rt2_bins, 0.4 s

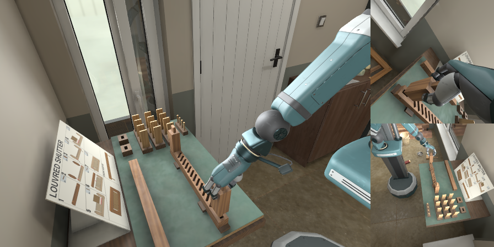R 202 530 180, 23 0 -97, -3 100 -1, 32, tips 15 22 124, 21 69 125, 4 70 125. Base. Camera -108 751 649, 79 -31 -53, -40 -92 -5

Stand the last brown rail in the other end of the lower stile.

0 128 126 125 128 130 127 208 128 128 128 128 128 128 128 128 128 128 128 128
